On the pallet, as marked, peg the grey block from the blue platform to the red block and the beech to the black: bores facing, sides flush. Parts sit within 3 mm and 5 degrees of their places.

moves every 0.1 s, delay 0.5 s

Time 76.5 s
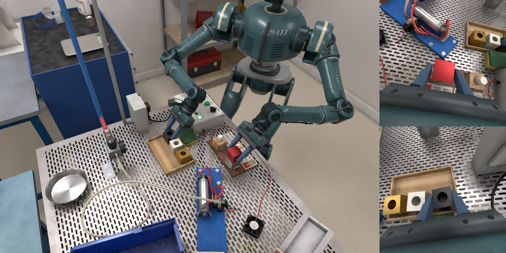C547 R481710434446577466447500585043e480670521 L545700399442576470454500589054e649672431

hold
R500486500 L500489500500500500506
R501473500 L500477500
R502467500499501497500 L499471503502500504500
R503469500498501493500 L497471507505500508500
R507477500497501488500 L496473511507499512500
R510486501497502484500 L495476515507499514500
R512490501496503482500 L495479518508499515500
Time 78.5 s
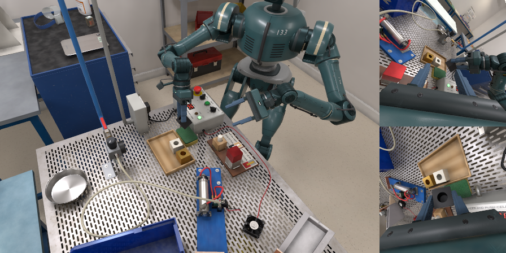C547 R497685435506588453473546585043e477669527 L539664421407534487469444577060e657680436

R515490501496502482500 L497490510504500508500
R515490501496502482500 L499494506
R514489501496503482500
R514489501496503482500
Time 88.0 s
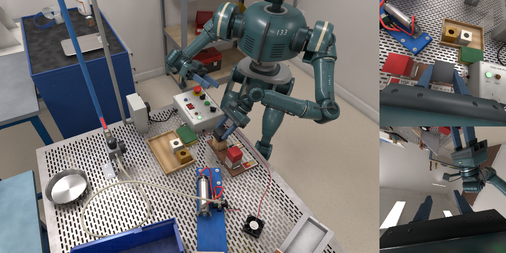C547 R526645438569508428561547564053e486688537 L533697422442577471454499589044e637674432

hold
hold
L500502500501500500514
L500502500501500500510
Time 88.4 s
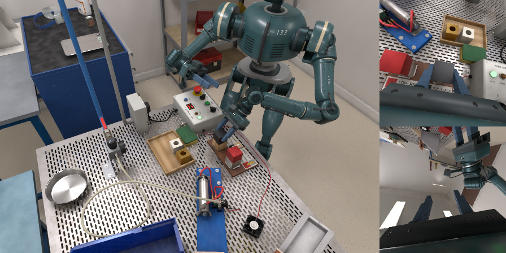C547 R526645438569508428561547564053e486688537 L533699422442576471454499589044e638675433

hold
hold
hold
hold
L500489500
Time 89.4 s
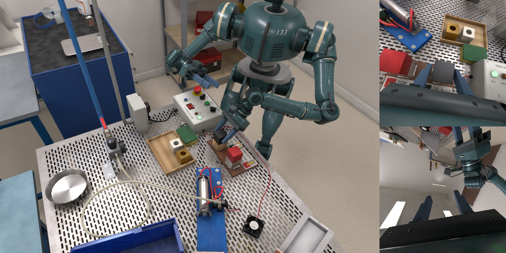C547 R526645438569508428561547564053e486688537 L534698422442576471454499589054e638675432

L512471524
L511476522
L509481518
L507486514
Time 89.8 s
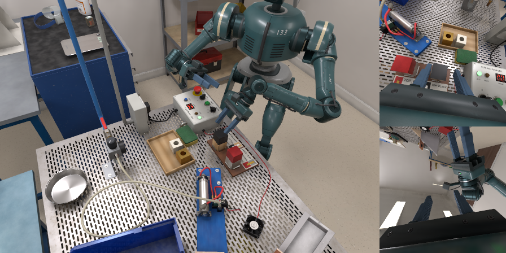C547 R526645438569508428561547564053e486688537 L536683426442576472455499589054e636669430

L503492508
hold
L500500500
hold
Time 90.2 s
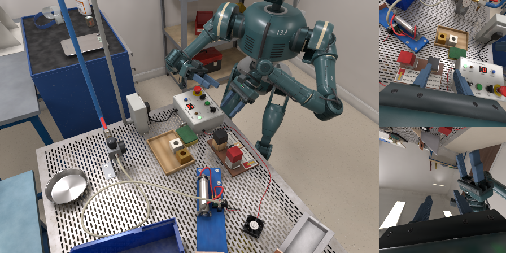C547 R526645438569508428561547564053e486688537 L541672436442576471454499589054e635664428

hold
hold
hold
hold
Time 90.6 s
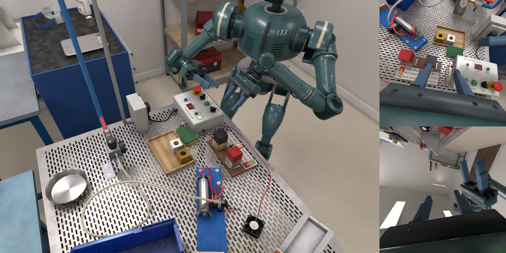C547 R526645438569508428561547564053e486688537 L541670438442576472455499589054e634663428

hold
hold
hold
hold
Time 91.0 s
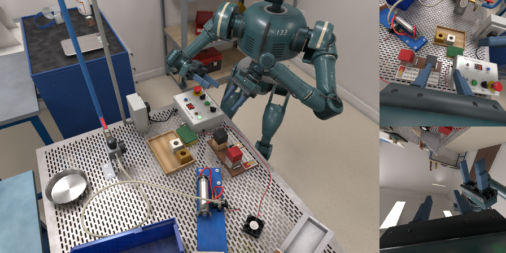C547 R526645438569508428561547564053e486688537 L541670438442576472455499589054e634663428

hold
hold
hold
hold
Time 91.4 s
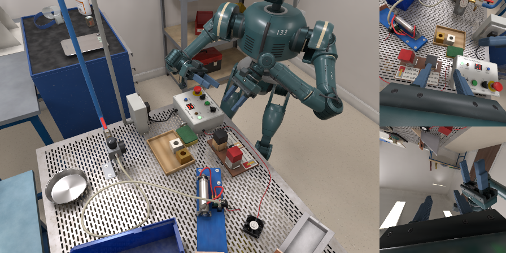C547 R526645438569508428561547564053e486688537 L541670438442576472455499589054e634663428

done
